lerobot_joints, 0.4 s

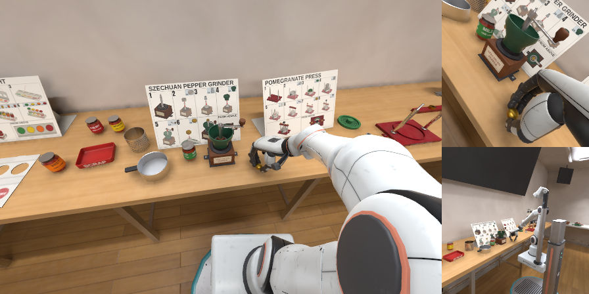R joints 22 -14 141 37 47 -100, 442 -24 827, -1 1 -100, 86 51 0, 18, tips 22 47 176, 34 87 177, 9 85 176, -15 61 79, -31 59 72. Torso joints 361. Base. Head -1 48. Camera 19 155 1426, 67 -1 -74, -2 -100 0
{"j1.pos": 22.2, "j2.pos": -14.2, "j3.pos": 141.3, "j4.pos": 36.8, "j5.pos": 46.9, "j6.pos": -100.2, "grip.pos": 13, "thumb_x.pos": 21.7, "thumb_y.pos": 47.1, "thumb_z.pos": 175.6, "index_x.pos": 34.1, "index_y.pos": 86.8, "index_z.pos": 177.0, "middle_x.pos": 8.8, "middle_y.pos": 85.5, "middle_z.pos": 176.1, "ring_x.pos": -14.7, "ring_y.pos": 60.6, "ring_z.pos": 79.4, "little_x.pos": -31.0, "little_y.pos": 59.2, "little_z.pos": 72.2, "t1.pos": 361.5, "forward.pos": 0.0, "left.pos": 0.0, "turn_left.pos": 0.0, "pan.pos": -1.0, "tilt.pos": 48.1}

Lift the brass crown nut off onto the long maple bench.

{"j1.pos": 22.2, "j2.pos": -13.0, "j3.pos": 141.6, "j4.pos": 38.3, "j5.pos": 46.2, "j6.pos": -102.1, "grip.pos": 2, "thumb_x.pos": 23.3, "thumb_y.pos": 59.7, "thumb_z.pos": 172.2, "index_x.pos": 32.7, "index_y.pos": 79.6, "index_z.pos": 175.2, "middle_x.pos": 8.7, "middle_y.pos": 79.7, "middle_z.pos": 173.7, "ring_x.pos": -14.2, "ring_y.pos": 60.5, "ring_z.pos": 79.7, "little_x.pos": -30.3, "little_y.pos": 59.1, "little_z.pos": 72.3, "t1.pos": 361.5, "forward.pos": 0.0, "left.pos": -0.1, "turn_left.pos": 0.0, "pan.pos": -1.0, "tilt.pos": 48.1}
